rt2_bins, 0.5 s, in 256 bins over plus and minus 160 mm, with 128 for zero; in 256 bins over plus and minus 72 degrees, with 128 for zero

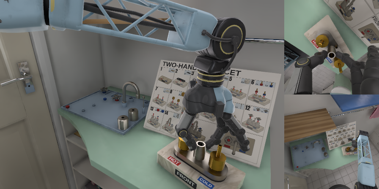R 652 -285 933, 1 -1 -100, 67 -74 1, 21, tips 0 -23 176, 30 114 166, 0 21 178, -30 107 170. Camera 250 -393 1250, 72 56 -40, 61 -79 -1

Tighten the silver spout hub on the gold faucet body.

0 128 127 127 128 128 113 215 128 121 130 128 130 128 128 138 131 128 132 126
